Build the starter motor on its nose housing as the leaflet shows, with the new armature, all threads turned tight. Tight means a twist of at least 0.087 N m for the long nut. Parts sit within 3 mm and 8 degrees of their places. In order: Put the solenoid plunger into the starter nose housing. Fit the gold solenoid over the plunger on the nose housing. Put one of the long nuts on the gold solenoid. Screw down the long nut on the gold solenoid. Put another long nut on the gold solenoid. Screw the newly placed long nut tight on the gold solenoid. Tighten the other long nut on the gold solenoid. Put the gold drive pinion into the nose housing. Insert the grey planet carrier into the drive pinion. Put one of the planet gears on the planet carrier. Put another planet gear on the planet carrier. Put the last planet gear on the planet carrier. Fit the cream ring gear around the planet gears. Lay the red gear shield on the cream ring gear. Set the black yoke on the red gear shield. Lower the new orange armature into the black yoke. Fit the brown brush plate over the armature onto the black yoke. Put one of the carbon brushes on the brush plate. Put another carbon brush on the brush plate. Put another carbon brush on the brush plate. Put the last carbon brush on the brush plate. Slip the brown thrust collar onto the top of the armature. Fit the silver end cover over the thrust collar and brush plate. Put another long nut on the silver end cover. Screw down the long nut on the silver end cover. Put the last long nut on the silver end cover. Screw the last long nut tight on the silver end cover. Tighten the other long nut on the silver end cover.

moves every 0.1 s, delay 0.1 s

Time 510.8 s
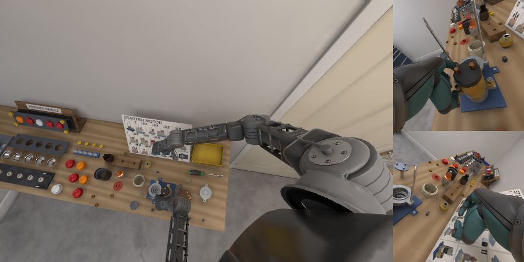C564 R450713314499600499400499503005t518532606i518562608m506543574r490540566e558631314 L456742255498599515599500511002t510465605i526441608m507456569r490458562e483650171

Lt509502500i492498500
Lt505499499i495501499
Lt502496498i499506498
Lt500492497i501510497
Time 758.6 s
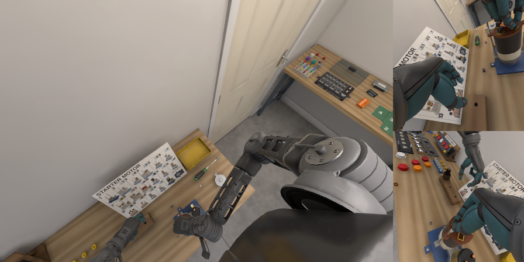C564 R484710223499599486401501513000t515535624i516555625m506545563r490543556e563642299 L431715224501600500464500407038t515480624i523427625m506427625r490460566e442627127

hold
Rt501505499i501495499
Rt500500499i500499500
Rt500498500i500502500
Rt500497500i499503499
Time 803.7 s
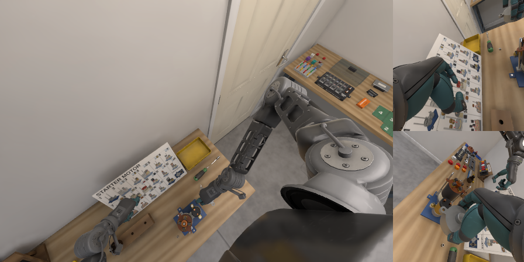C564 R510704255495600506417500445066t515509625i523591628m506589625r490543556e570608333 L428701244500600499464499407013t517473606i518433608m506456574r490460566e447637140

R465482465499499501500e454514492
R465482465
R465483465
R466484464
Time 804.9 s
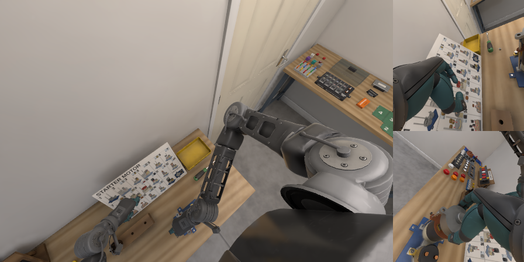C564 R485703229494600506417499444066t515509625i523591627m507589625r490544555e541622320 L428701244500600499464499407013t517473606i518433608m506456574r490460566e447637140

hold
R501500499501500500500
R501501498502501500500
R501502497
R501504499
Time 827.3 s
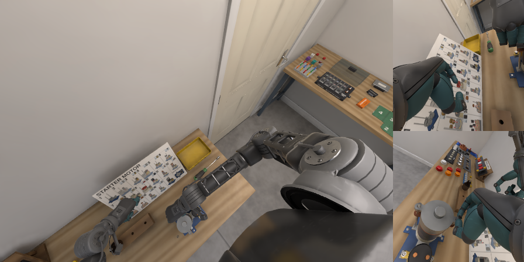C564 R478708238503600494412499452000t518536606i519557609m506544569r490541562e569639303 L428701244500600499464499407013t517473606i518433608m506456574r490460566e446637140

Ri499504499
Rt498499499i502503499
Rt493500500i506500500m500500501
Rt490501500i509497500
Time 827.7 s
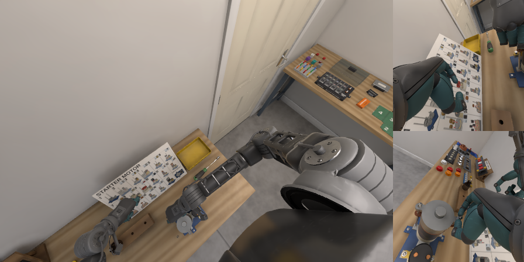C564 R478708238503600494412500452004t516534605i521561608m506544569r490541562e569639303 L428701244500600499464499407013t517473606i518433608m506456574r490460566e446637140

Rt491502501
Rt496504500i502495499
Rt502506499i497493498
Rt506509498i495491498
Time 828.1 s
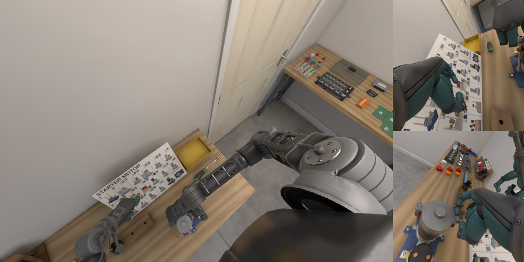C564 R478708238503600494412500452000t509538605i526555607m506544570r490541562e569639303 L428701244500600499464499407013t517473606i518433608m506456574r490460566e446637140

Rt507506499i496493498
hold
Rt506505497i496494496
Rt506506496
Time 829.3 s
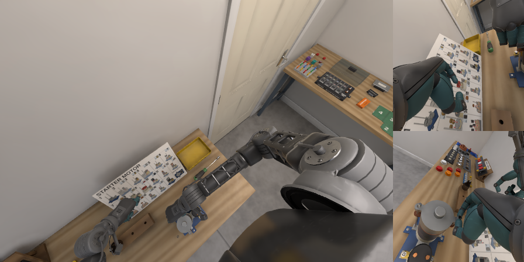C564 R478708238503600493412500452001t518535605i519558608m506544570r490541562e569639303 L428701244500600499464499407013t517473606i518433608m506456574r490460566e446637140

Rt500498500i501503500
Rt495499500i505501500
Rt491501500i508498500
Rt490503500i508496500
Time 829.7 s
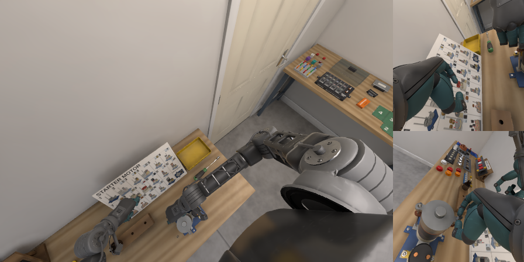C564 R478708238503600494412500452004t514534605i524560608m506544570r490541562e569639303 L428701244500600499464499407013t517473606i518433608m506456574r490460566e446637140

Rt494504500i504495500
Rt500506500i499494499
Rt505508498i495492497
Rt507508498i495492497
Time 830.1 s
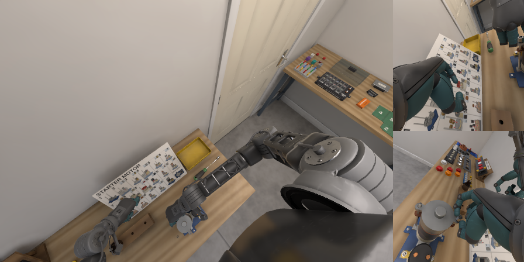C564 R478708238503600494412500452000t509539605i526554608m506544570r490541562e569639303 L428701244500600499464499407013t517473606i518433608m506456574r490460566e446637140

Rt506505498i496494497
hold
Rt506505497
Rt507505497i497494496
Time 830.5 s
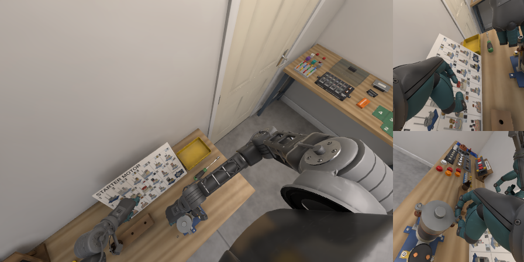C564 R478708238503600494412500452000t511538606i525555609m506544570r490541562e569639303 L428701244500600499464499407013t517473606i518433608m506456574r490460566e446637140

Ri496494495
Rt507506496
Rt506506496
Rt506507496i499493496
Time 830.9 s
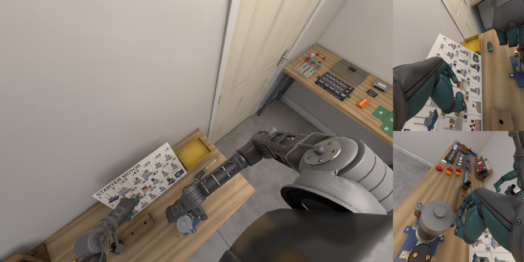C564 R478708238503600494412500452000t516537606i520556608m506544570r490541562e569639303 L428701244500600499464499407013t517473606i518433608m506456574r490460566e446637140

hold
Rt502498500i499501500
Rt501497499i499504500
hold
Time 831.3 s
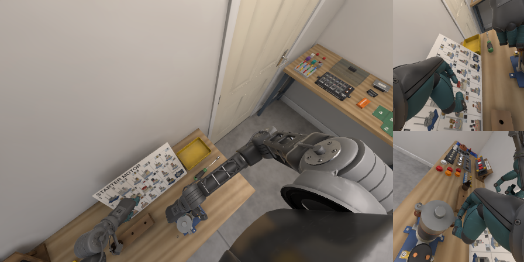C564 R478708238503600493412499452002t518535606i518558609m506544570r490541562e569639303 L428701244500600499464499407013t517473606i518433608m506456574r490460566e446637140

Rt497499499i503502499
Rt492500500i507500499
Rt490501501i509497500
Rt492503500i506496500
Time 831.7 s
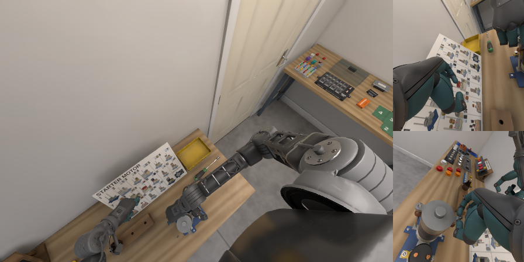C564 R478708238503600494412500452002t511534605i525559608m506544570r490541562e569639303 L428701244500600499464499407013t517473606i518433608m506456574r490460566e446637140

Rt498504500i502495500
Rt504507498i497493498
Rt507509498i495491497
Rt506505499
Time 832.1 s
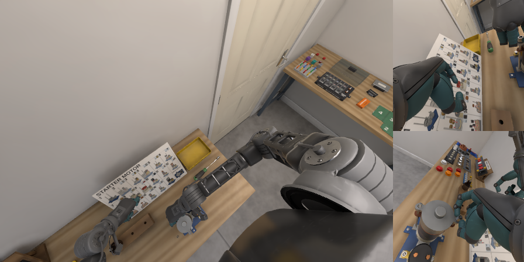C564 R478708238503600494412499452000t510539605i526554608m506544570r490541562e569639303 L428701244500600499464499407013t517473606i518433608m506456574r490460566e446637140

Rt506505498
Ri495494496
Rt507505497
Ri495494495
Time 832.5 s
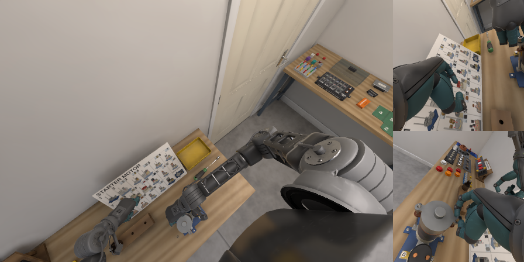C564 R478708238503600493412499452000t512537606i524555609m506544570r490541562e569639303 L428701244500600499464499407013t517473606i518433608m506456574r490460566e446637140

Rt506507496
Rt506507495i497493495
hold
Rt505507496
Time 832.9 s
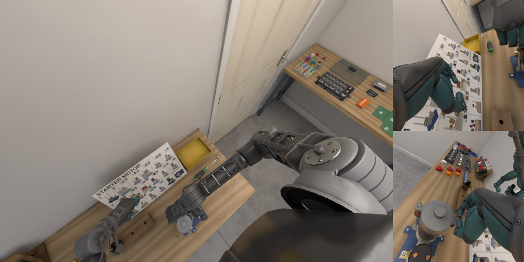C564 R478708238503600494412500452000t517537606i519556609m506544570r490541562e569639303 L428701244500600499464499407013t517473606i518433608m506456574r490460566e446637140

Rt502499500i499500500
Rt502498500i500503500
Rt501497499i500504499
Rt498498499i501503499
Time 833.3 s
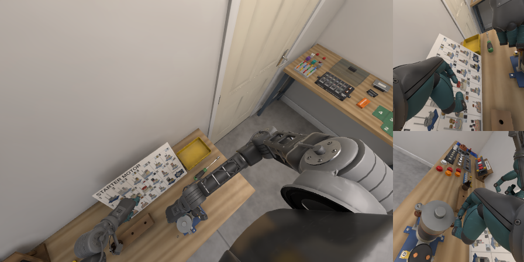C564 R478708238503600494412500452002t519534605i518559608m506544570r490541562e569639303 L428701244500600499464499407013t517473606i518433608m506456574r490460566e446637140

Rt494500500i505501500
Rt490501500i508498500
Rt491503500i508496500
Rt495504500i503495500
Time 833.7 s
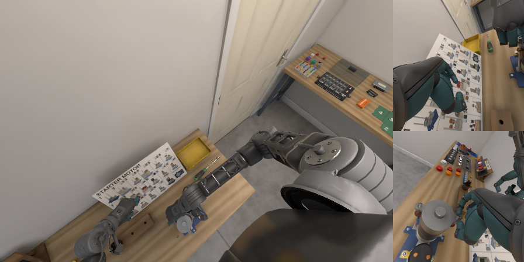C564 R478708238503600494412500452001t509535605i527558608m506544570r490541562e569639303 L428701244500600499464499407013t517473606i518433608m506456574r490460566e446637140

Rt501506499i498493498
Rt505508498i495492497
Rt506508498i495492497
Rt506505499i496494497
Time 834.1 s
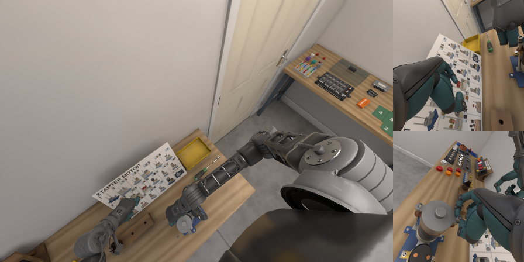C564 R478708238503600493412499452000t509539605i525555609m506544570r490541562e569639303 L428701244500600499464499407013t517473606i518433608m506456574r490460566e446637140

Rt507505498
Rt507505497
Rt507506496i497493495
hold
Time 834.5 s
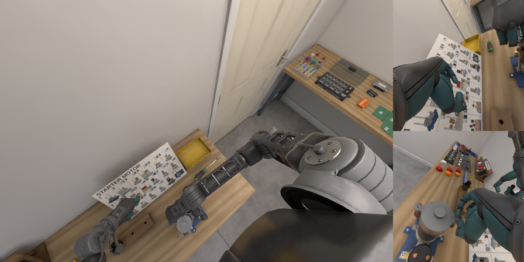C564 R478708238503600493412499452000t513537606i523556609m506544570r490541562e569639303 L428701244500600499464499407013t517473606i518433608m506456574r490460566e446637140

Rt506507495i497493495
hold
Rt505507496
hold
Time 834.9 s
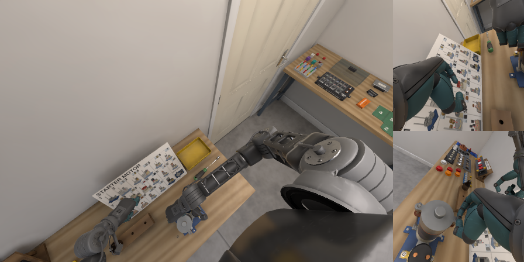C564 R478708238503600494412499452000t517537606i519556609m506544570r490541562e569639303 L428701244500600499464499407013t517473606i518433608m506456574r490460566e446637140

Rt502498500i499502500
Rt502497499i499505499
Rt500497499
Rt496499500i504502500
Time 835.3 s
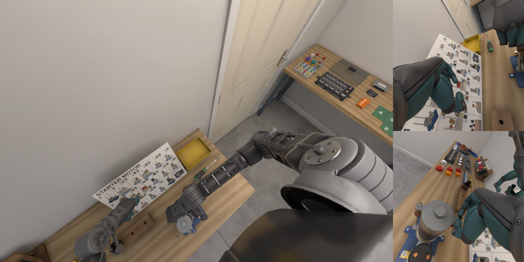C564 R478708238503600494412500452003t519534605i518561608m506544570r490541562e569639303 L428701244500600499464499407013t517473606i518433608m506456574r490460566e446637140

Rt491500500i507498500
Rt490502500i509496500
Rt493503500i505495500
Rt499505500i500494499
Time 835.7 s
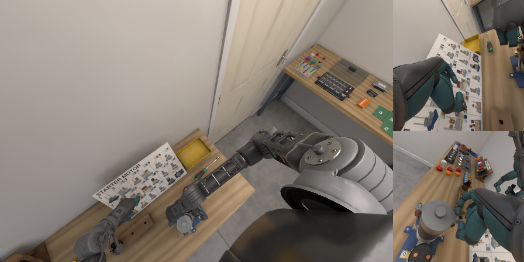C564 R478708238503600494412500452000t508535605i528557608m506544570r490541562e569639303 L428701244500600499464499407013t517473606i518433608m506456574r490460566e446637140

Rt504507499i496492498
Rt507508498i495492497
Rt506505499
hold
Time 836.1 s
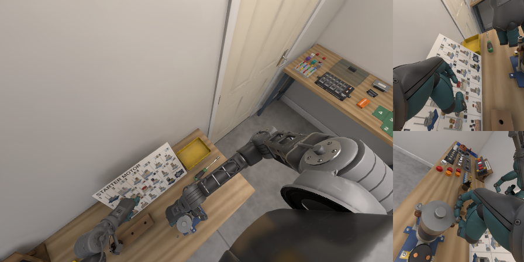C564 R478708238503600494412499452000t510539606i526554609m506544570r490541562e569639303 L428701244500600499464499407013t517473606i518433608m506456574r490460566e446637140

Rt507505497i496494496
hold
Rt507506496i496494495
Rt506506496i496493495
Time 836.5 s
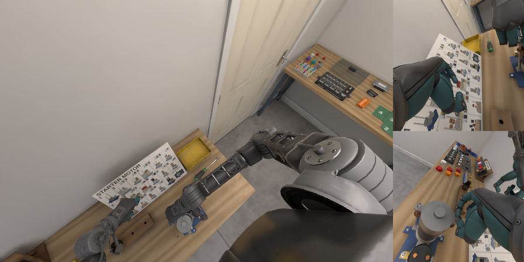C564 R478708238503600494412499452000t514537606i523556609m506544570r490541562e569639303 L428701244500600499464499407013t517473606i518433608m506456574r490460566e446637140

Rt506507495
hold
Rt504508496i500492496
Rt501499499i499501499
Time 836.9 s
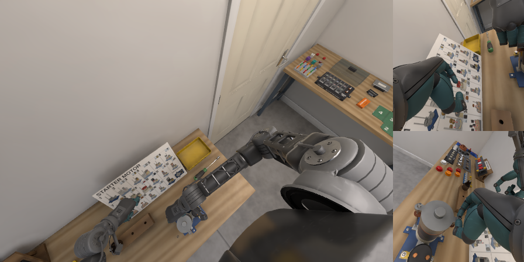C564 R478708238503600493412499452000t517536606i519556609m506544570r490541562e569639303 L428701244500600499464499407013t517473606i518433608m506456574r490460566e446637140

Rt501498499i499504499
Rt501497499
Rt498498500i502502500
Rt493500500i506500500
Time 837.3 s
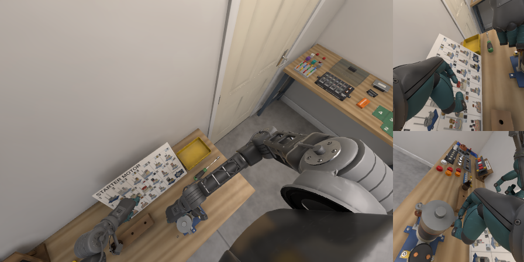C564 R478708238503600494412500452004t518533605i519560608m506544570r490541562e569639303 L428701244500600499464499407013t517473606i518433608m506456574r490460566e446637140

Rt490502500i509497500
Rt491503500i507496500
Rt497504500i503495500
Rt503506499i498493498
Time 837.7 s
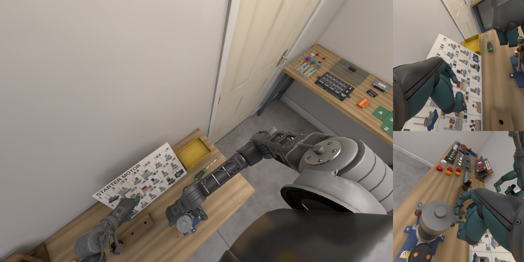C564 R478708238503600494412500452000t508536605i528556608m506544570r490541562e569639303 L428701244500600499464499407013t517473606i518433608m506456574r490460566e446637140

Rt506508498i495491497
Rt506506499i495493497
Rt506505498
hold
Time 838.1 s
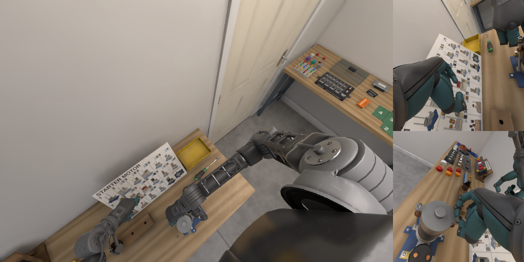C564 R478708238503600493412499452000t510538606i525554609m506544570r490541562e569639303 L428701244500600499464499407013t517473606i518433608m506456574r490460566e446637140

Rt507505497
Ri496494495
Rt507506496
Ri497493495
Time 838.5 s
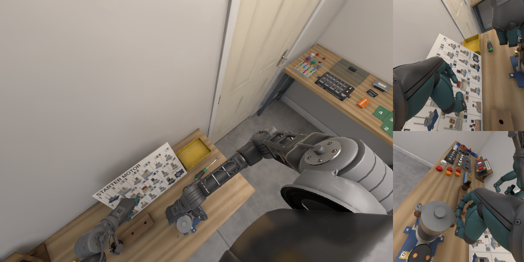C564 R478708238503600493412499452000t515537606i521556609m506544570r490541562e569639303 L428701244500600499464499407013t517473606i518433608m506456574r490460566e446637140

Rt505507496
hold
Rt502500499i499500499
Rt502498499i499502499
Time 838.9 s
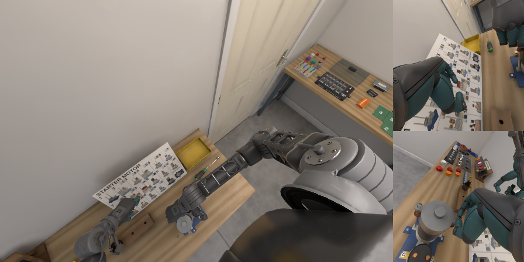C564 R478708238503600493412499452000t518536606i519557609m506544570r490541562e569639303 L428701244500600499464499407013t517473606i518433608m506456574r490460566e446637140

Rt502497499i499504499
Rt499498500i500503500
Rt494499500i504501500
Rt491501500i508498500
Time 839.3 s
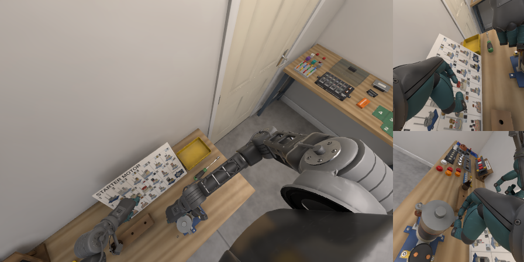C564 R478708238503600494412500452004t517533605i520561608m506544570r490541562e569639303 L428701244500600499464499407013t517473606i518433608m506456574r490460566e446637140

Rt490502500i508496500
Rt494503500i504496500
Rt500506500i499494499
Rt505508498i496492497
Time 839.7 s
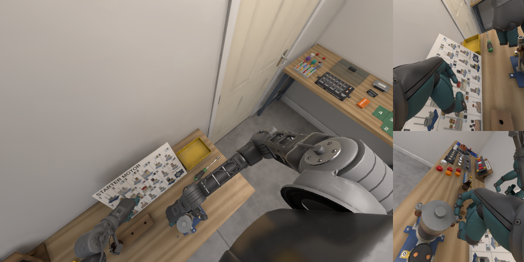C564 R478708238503600494412500452000t508537605i527556608m506544570r490541562e569639303 L428701244500600499464499407013t517473606i518433608m506456574r490460566e446637140

Rt507509497i495491496
Rt506505498i496494497
hold
Rt507505497
